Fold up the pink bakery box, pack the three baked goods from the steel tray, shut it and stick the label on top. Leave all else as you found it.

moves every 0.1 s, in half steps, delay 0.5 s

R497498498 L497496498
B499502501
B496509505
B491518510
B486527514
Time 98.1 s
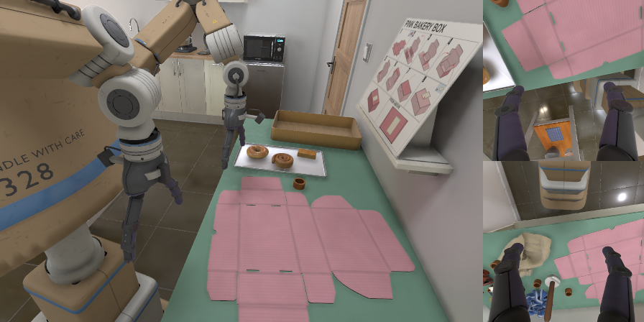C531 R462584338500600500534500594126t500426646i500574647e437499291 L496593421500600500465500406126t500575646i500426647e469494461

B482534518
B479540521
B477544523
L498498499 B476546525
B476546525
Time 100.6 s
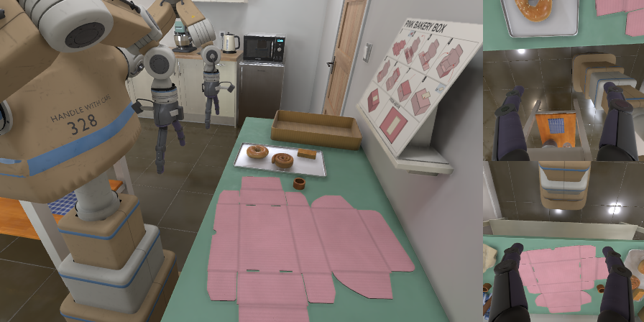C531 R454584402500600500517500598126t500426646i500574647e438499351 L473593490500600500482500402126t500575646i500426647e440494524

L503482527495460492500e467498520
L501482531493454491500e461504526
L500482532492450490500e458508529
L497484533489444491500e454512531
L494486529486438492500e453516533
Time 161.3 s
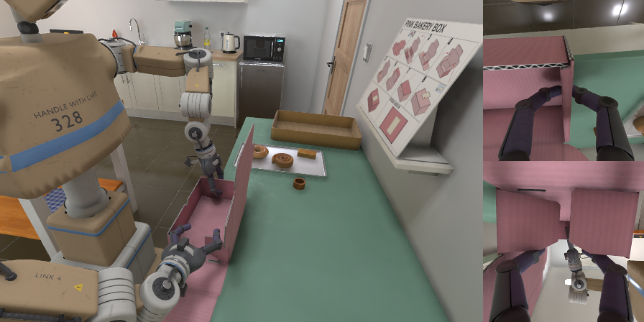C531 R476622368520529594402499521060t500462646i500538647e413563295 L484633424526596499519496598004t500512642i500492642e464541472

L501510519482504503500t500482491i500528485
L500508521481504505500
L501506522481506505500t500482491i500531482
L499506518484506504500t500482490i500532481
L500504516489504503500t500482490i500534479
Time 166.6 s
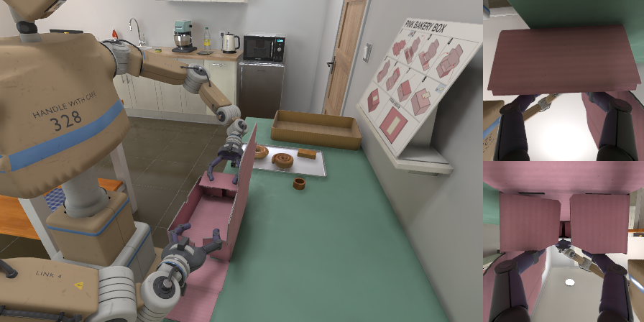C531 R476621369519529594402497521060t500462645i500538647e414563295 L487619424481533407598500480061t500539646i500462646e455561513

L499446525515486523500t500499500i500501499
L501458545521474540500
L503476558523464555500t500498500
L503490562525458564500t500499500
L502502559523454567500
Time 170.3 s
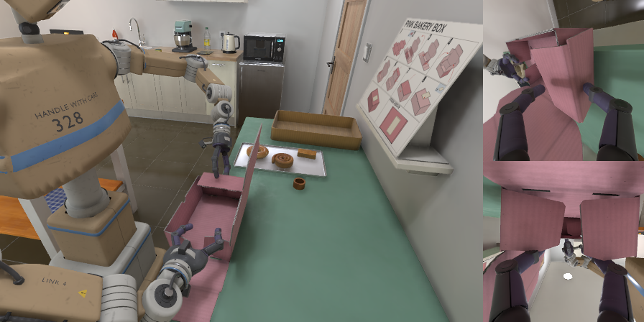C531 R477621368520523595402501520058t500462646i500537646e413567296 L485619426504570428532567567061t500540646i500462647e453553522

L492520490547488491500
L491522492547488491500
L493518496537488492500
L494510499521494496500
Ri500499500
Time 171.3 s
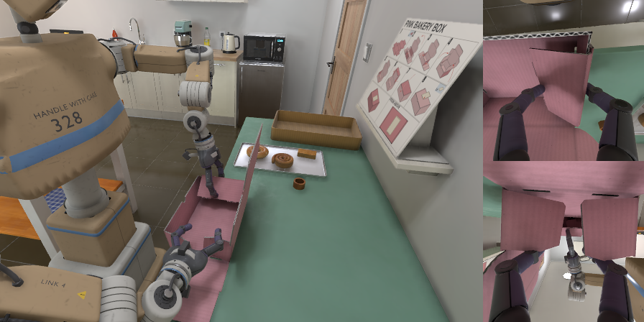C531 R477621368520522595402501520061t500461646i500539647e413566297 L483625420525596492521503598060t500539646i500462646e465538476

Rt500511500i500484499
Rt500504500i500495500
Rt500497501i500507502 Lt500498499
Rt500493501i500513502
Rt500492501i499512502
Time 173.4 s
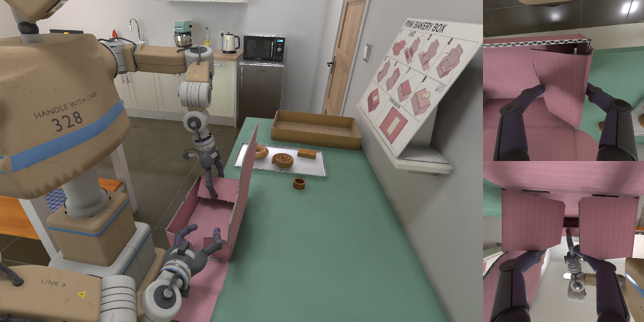C531 R477621368520522595402501520040t500466647i500523648e413567296 L483626421525597492521503598060t500539646i500462646e465538475

hold
R497502501t500489500i500497500
Rt500486499i500494499
Rt500484498i500492498
Ri500497499
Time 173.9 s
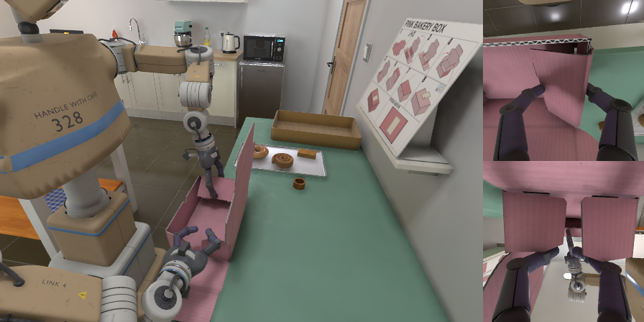C531 R477622368520522595402501520023t500483643i500522643e413567297 L483626420525597492521503598060t500539646i500462646e465538475

Rt500497500i500501500
Rt500503501i500503501
Ri500506501
Ri500507501 L499502502501498498500t500488498i500516497
Ri500507501 L500510504504498498500t500475494i500535490e498502487
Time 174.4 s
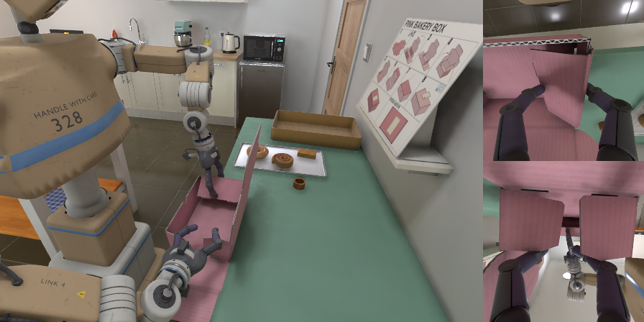C531 R477621368520522595402502520039t500465645i500521646e413567296 L483626421525597492521503598060t500539646i500462646e465538475

Ri500504500 L499520506505498499500t500465488i500546480e497498477
Ri500499500 L499528506507498500500t500471489i500532486e497500477
Ri500496499 L499528506t500472488i500524490
Ri500495499 L499524506504500500500t500477491i500518495
L498530508504498500500t500479492i500522490
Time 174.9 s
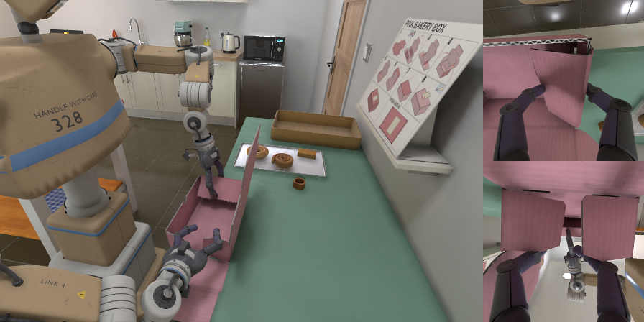C531 R477621368520522595402502520042t500465645i500524647e413567296 L483626421525597492521503598056t500537646i500465646e465539475

Ri500498500 L498530508504498500500i500525487
L499526509i500526485
L497524512
L498526515499500502500
L499524518494502503500
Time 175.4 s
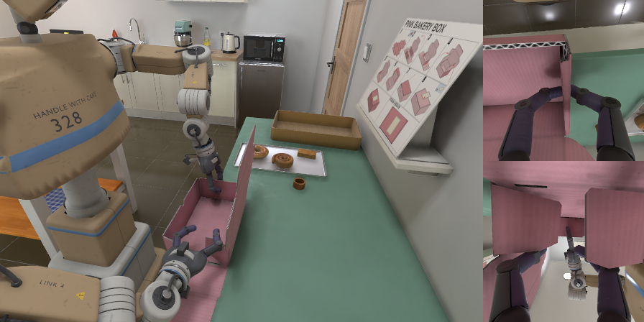C531 R477622368520522595402502520044t500464646i500525647e413567296 L484630422526596498520497598002t500512640i500493639e464539471

L500518521488504505500
L501514522484506504500
L500514523481506505500
L500512521481504505500
L501510522484504504500
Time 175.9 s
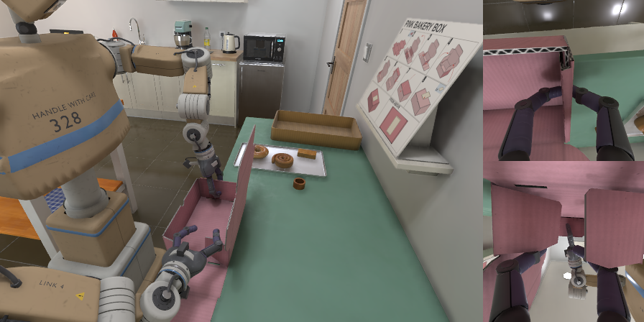C531 R477622368520522595402501520042t500464646i500523647e413567297 L484633422527596499519496598002t500512641i500493638e464540470

L500508521489504503500
L499508518494502503500
L496510514499500502500i500530483
L497510512503500499500
hold
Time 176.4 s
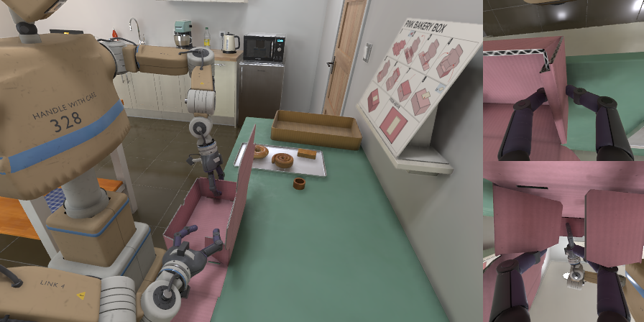C531 R477622368520522595402501520041t500465646i500523647e413567297 L484633424523596483523512597003t500509640i500490640e465542484

hold
Rt500500501
L497510512509498501500
L496508511519494499500
L496508507527492497500
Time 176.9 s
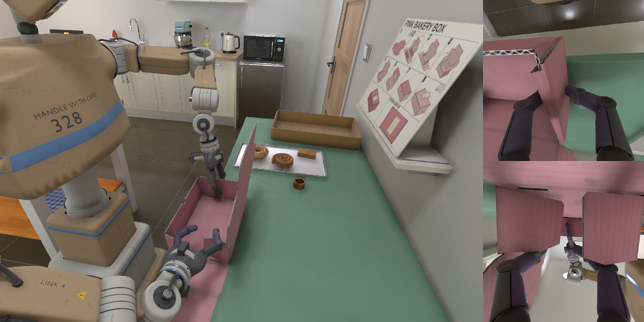C531 R477622368520522595402501520041t500466646i500523647e413567297 L484633425522595477524518595003t500509640i500489641e465543490

L497512505529492494500
L496512507524494495500
hold
L497512510
hold
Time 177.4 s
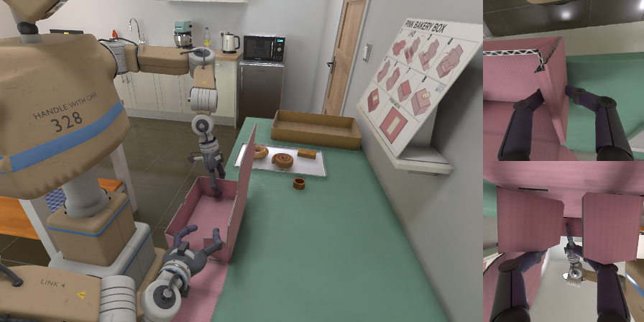C531 R477621368520522595402501520040t500466646i500523647e413567297 L484633426523596482523512597003t500509640i500489641e465542486

hold
Rt500505499i500504500 L497512510503500499500
R499496502t500502499i500509500 L497512510503500495500
R498490503 L497512510499500490500
R496476502 L494512510497500485500
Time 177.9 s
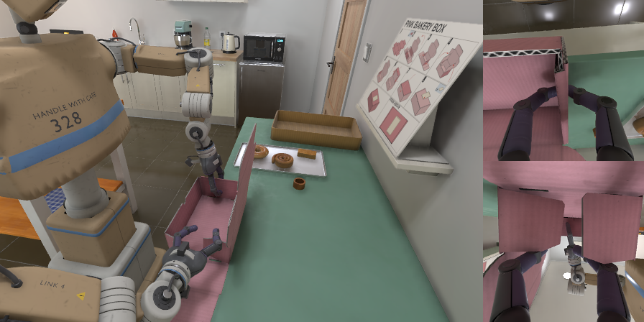C531 R477622368520522595402502520040t500466646i500523647e413567297 L484633425527596497519497598002t500509641i500490640e465541475

R497462505 L494512510496500479500
R502458513489502503500 L494512510499500478500
R504456521475504506500 L496512511499498481500
R503458527470504508500 L497512510499500490500
R501462526471502506500
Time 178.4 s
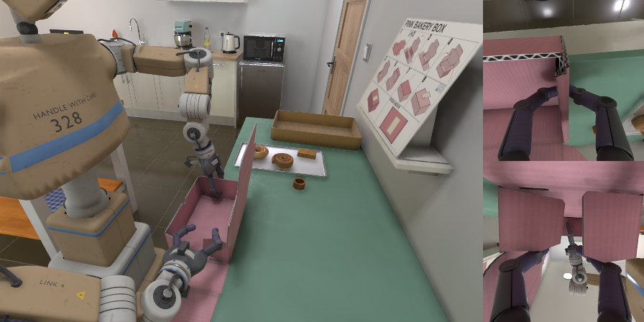C531 R477621368520523595402501520045t500468646i500530647e413566296 L484633425530595497519497598002t500510641i500491640e465541474

R502474517481500505500
R500490507
hold
hold
R498496503
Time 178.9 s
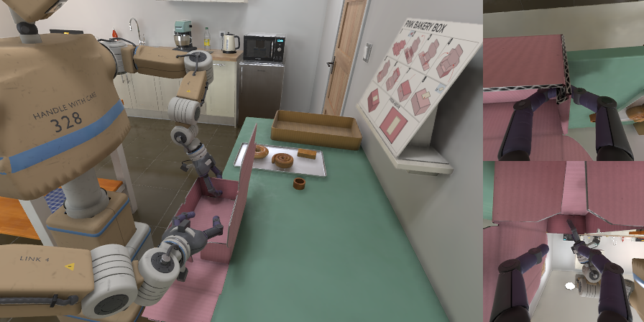C531 R478612371521536591403500523047t500468646i500532647e414554292 L484633425545589494519497598002t500510641i500491640e464543474

hold
R501496510t500504501i500495500
R504498521498502499500
R508500537496502500500t500504500i500495500e523496520
R514500552495500501500t500506500i500495500
R516500563495500501500i500495500
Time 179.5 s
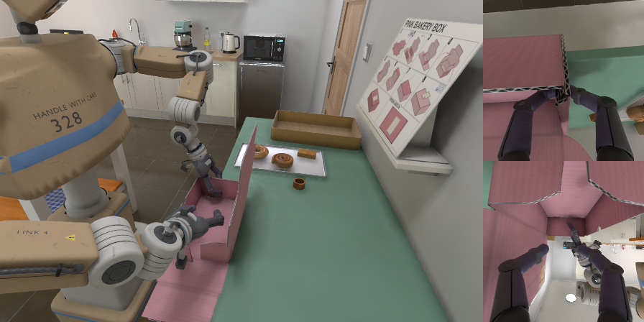C531 R478609373520544588403500523047t500468646i500532647e415549292 L484633425545589494519497598002t500510641i500490640e464543474

R517502566493502500500t500505500i500495500
R515502565493502500500t500505500i500495500
R516500563493502500500t500505500i500495500
R515500565492502502500t500505500i500495500
R518502564t500505500i500495500
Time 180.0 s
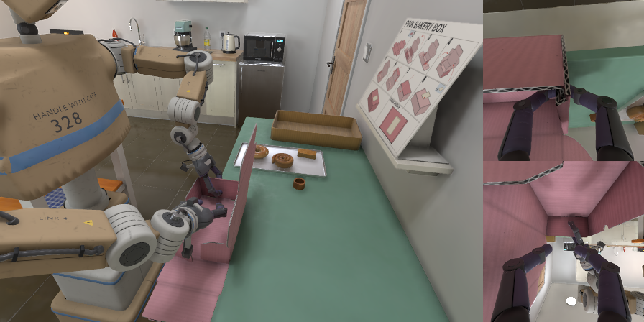C531 R481609381520546586403500523034t500475646i500525647e419549295 L484633425545589494519497598002t500509641i500490640e464543474

R519504562495500501500t500505500i500495500
R518506564t500505500i500495500
R518506564t500505500i500495500
R518510560t500505500i500495500
R518512557t500505500i500495500
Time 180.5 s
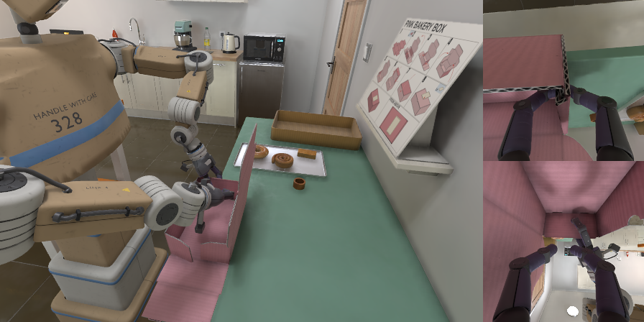C531 R485611398521551583403500524019t500483646i500518647e428549307 L484633426545589494519497598002t500509641i500490640e464543474

R512512551t500505500i500495500
R506512541t500504500i500495500
R505508531t500503499i500496498
R502510520t500510495i500485493
R499516509t500505498i500493497
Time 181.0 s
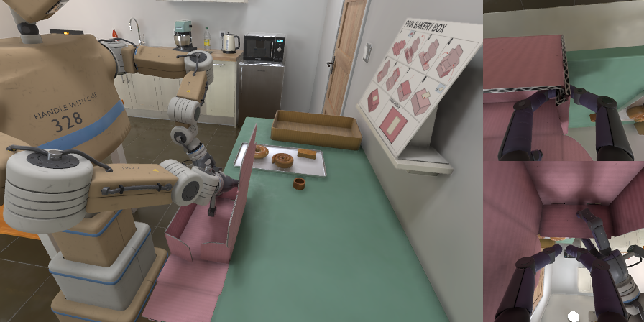C531 R491613413520553582403500524003t500491646i500511647e435552321 L484633426545589494519497598002t500509641i500490640e464543474

R498520503i500494498
R497520501t500503499i500495498
R497524501t500507497i500489496
R498528499497502501500t500515493i500478489
R497530498t500521488i500469481
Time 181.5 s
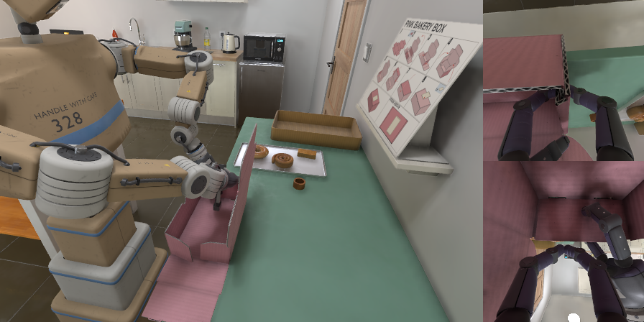C531 R493617421520553582403500524000t500495646i500507646e437555331 L484633426545589494519497598002t500509641i500490640e464543474

hold
hold
hold
R497532498t500519489i500471483 Lt500485493i500526487
R497536498t500517491i500474486 L498508508t500490495i500520491
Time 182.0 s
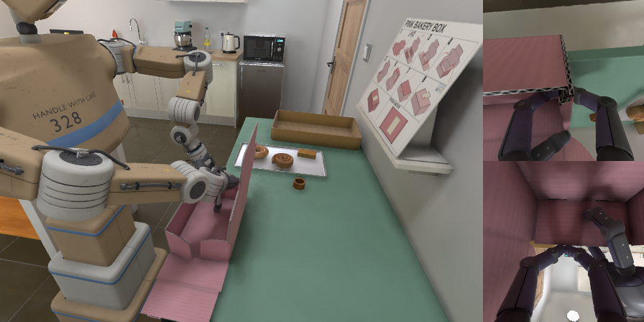C531 R493618422521551583403501524000t500496646i500507646e436557332 L484633426545589494519497598003t500510641i500491640e464543474

R497538498t500516491i500476487 Lt500493497i500516494
R496540495t500515492i500477488 L498508508t500495498i500513496
R496540495t500514493i500478489 Lt500496499i500511497
Rt500513493 Lt500496499i500509497
Ri500479490 Lt500497499i500509497
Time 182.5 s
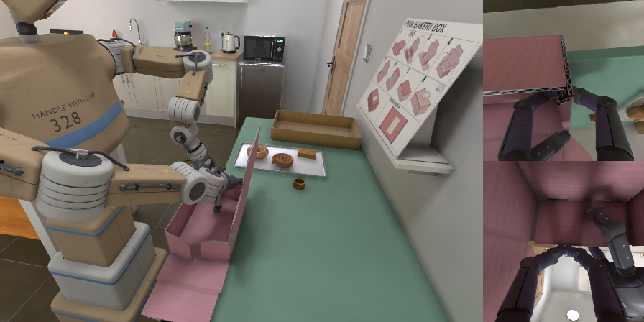C531 R493618422521550584403501524000t500496645i500507646e436558332 L484633426545589494519497598003t500510641i500491640e464543474

Lt500494499i500512497
Li500511497
Rt500512494i500480491 Lt500496499i500508498
L500500504t500499499i500503499
L498496499t500502499i500499499
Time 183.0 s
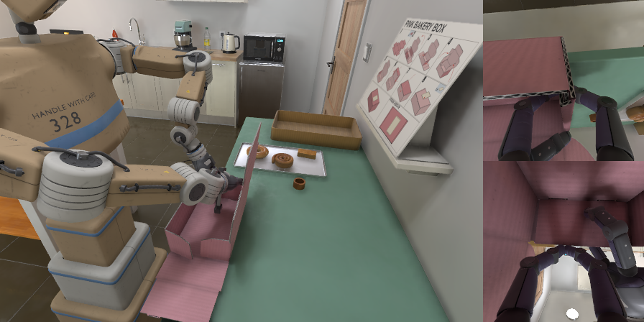C531 R493618422521550584403501524000t500496645i500507645e436558333 L484634426545589494519497598005t500511642i500490641e464543474

R496536495 L497494498t500503499i500497499
R494530494 L493486500
R493524496 L479458504t500501500e498464492
R495520497 L467434509e501444494
R494516499 L469430514497512501500t500503502i500497502
R494514499 L478442522493528500500t500505502i500496503
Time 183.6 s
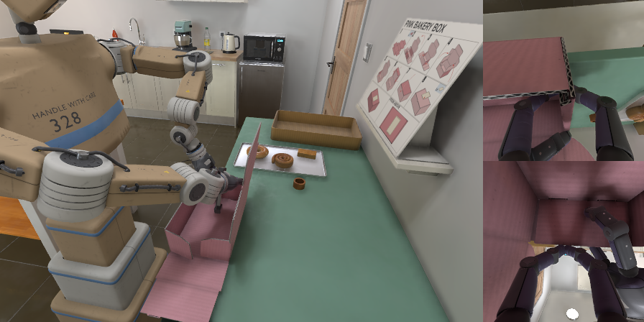C531 R493618422521550584403501524000t500496645i500507646e436558333 L484634426545589494519497598007t500512643i500489643e464543473

L493458535486552504500t500506502i500494503
L506470545483570506500t500505502i500494503
L515476550478580506500
L519482546476582505500t500502501i500497501
L522496534470584496500
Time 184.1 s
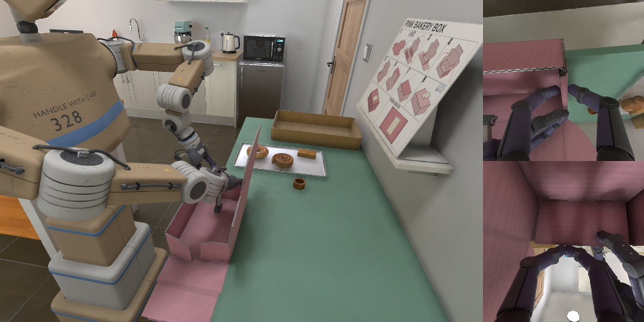C531 R493618422521551583403501524000t500497645i500507646e436557332 L479622427545589492522498597013t500515643i500486642e465534474

L524512519461578487500t500501500
L527532509452574479500
L531546499448570474500
L531552495449564472500
L527554493451560473500
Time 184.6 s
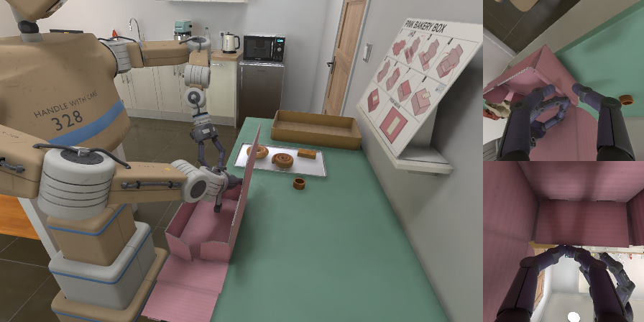C531 R493618422522552583403501525000t500497645i500507646e436557332 L480615436525587457573513567027t500522646i500479646e457536517

L517540494461546479500
L505520496479524488500
hold
hold
hold
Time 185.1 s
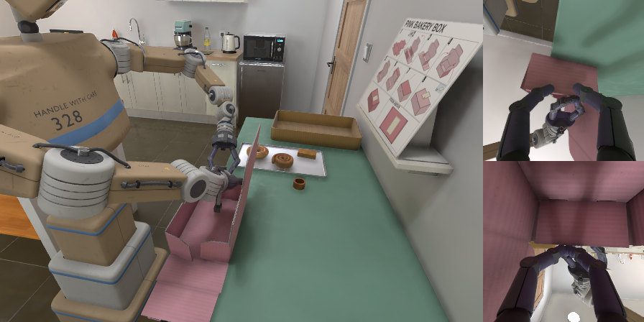C531 R494618422522552583403501525000t500497645i500507646e436557332 L487623437496559419599511503029t500523646i500477646e451551525

Lt500505501i500495501
Lt500525503i500475503
Lt500552497i500447497
Lt500562485i500433484
Lt500550478i500445478
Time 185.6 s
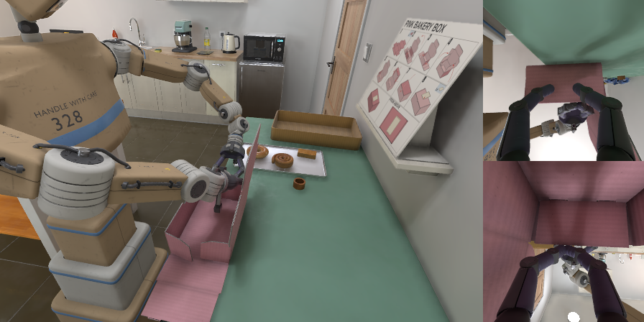C531 R493618422522552583403501525000t500497645i500507646e436557332 L489628436483545412598499481029t500523646i500477646e454559516

Lt500528483i500469483
Rt500511494i500480490
Rt500510494i500481490 Lt500507494
Lt500505495
Lt500501498
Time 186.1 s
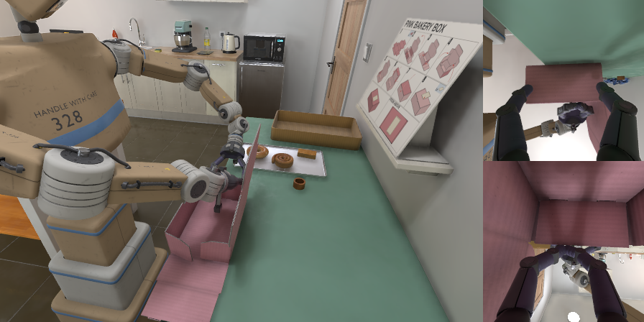C531 R494618422522552583403501525000t500497645i500507646e436557332 L489628436483545412598500481126t500574644i500428646e454559516

hold
Rt500511495i500481491 L496498486
L492498470
L488500453
Rt500512495 L486500448
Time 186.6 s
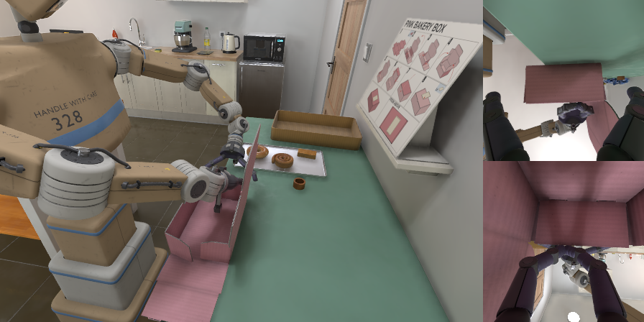C531 R493618422522552583403501525000t500496644i500507646e436557332 L489628436483545412598500481126t500601627i500397629e454559516

L490502454
Ri500480491 L491502467
L493500480
hold
L498496499500502500500
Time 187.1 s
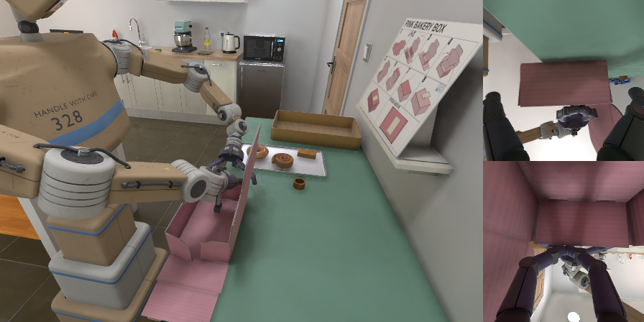C531 R493618422522552583403501525000t500496644i500507646e436557332 L487628429483545412598500481126t500601626i500397629e455560514

L498496499
hold
Lt500499501i500502501
Lt500495504i500506503
Lt500495504
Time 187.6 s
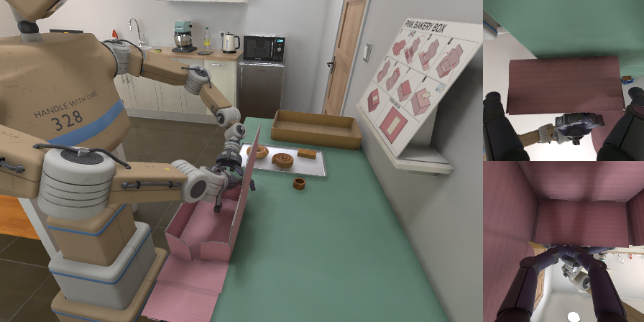C531 R493618422522552583403501525000t500497645i500507646e436557332 L486629423483545412598500481126t500601626i500397629e456561511

Lt500495504i500505502
Lt500495504i500506503
Lt500496504i500505504
Lt500501499i500506504
Lt500499500i500503501
Lt500496503i500507504
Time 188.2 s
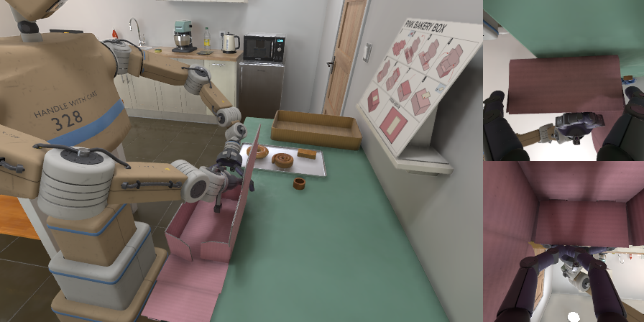C531 R493618422522552583403501525000t500497645i500507646e436557332 L486629423482545413598500480126t500597630i500403632e456561510

L498498499t500491506i500511506
Lt500491506i500513507
Lt500491506
Lt500491506i500512506
Lt500491505
L497498498t500491505
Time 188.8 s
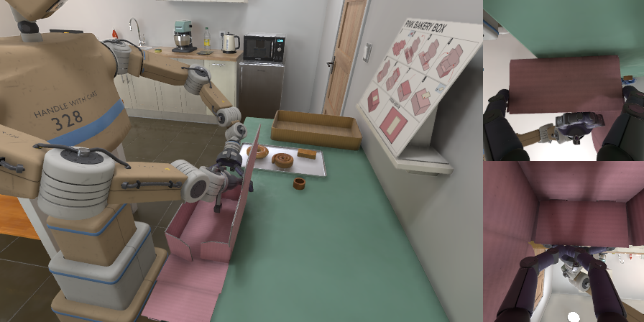C531 R493618422522552583403501525000t500497645i500507646e436557332 L486629423482545413598500480126t500595632i500409635e456561510

Li500511506
hold
hold
hold
R494520499
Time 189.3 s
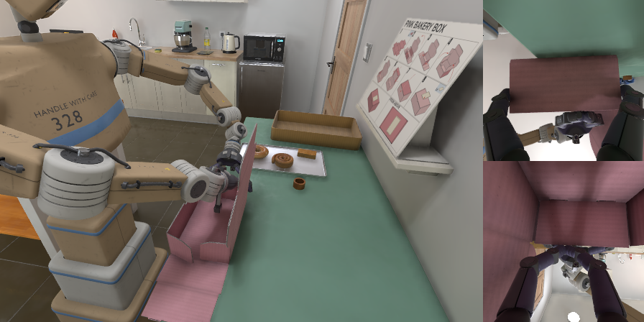C531 R493618422522552583403501525000t500497645i500507646e436557332 L486629424483545412598500480126t500592634i500413637e456561511

R494526499
R495530497
R493534496 L498500496
R493536496
R492538498
hold
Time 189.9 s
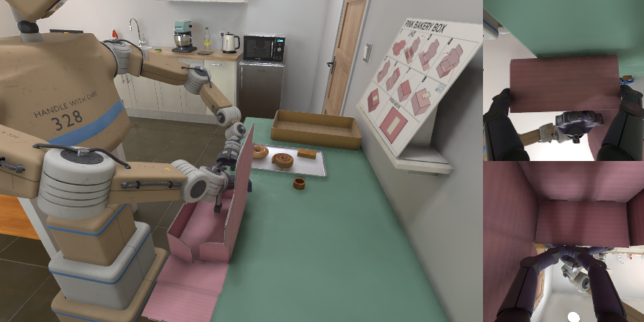C531 R494618422522552583403501525000t500497645i500507646e436557332 L486628424483545412598500480126t500590635i500413638e456561511

hold
R491528495
R491516495
R491510495
R492504493
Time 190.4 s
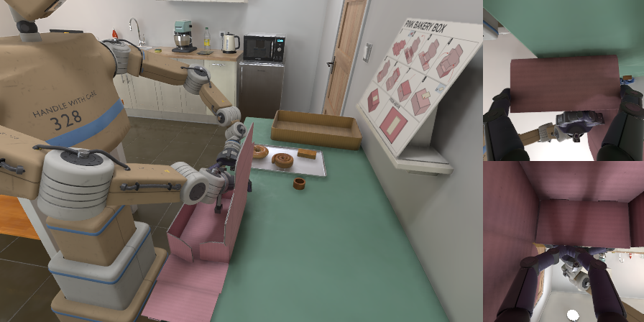C531 R494618422522550584403502525000t500498644i500508647e436558332 L486628424483545412598500480126t500590635i500413638e456561510

R492502490
R492502486
R494506487i500480490
R494510490
R495518492
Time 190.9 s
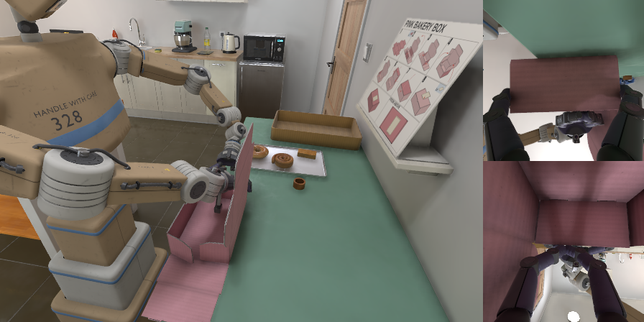C531 R494618422522552583403501525000t500497645i500507647e436557332 L486629424482545412598500480126t500590635i500413638e456561510

R494524494
R494528494 Lt500492504i500511505
R494532494
hold
hold
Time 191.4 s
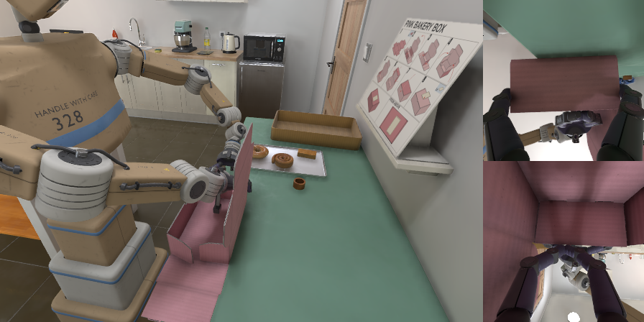C531 R493618421521552583403501525000t500496646i500507647e436557330 L486629424483545412598500480126t500590636i500413638e456561511

R494520494
R494506494
R494494494
R493484491e506478494
R495482492
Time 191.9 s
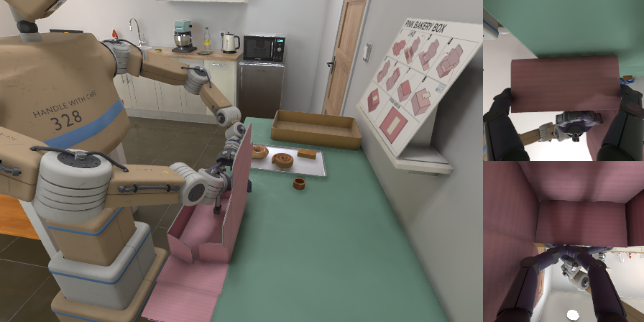C531 R493618421522550584403501524000t500496645i500507646e436558331 L486629424482545413598500480126t500590635i500414639e456561510

R495488497
hold
hold
R496506495
R496514495
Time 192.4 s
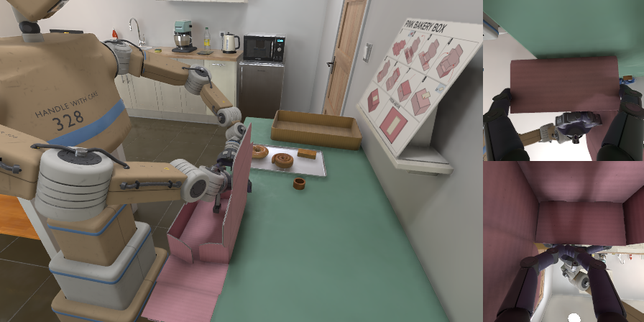C531 R493617420521553582403500525000t500496645i500507647e436555330 L486629424482545412598500480126t500589636i500413638e456561511

R496520495t500509495i500484492
R497520498t500502499i500495498
R497518498t500501499i500496498
R497516501t500504498i500493497
R496512502t500510495i500486493
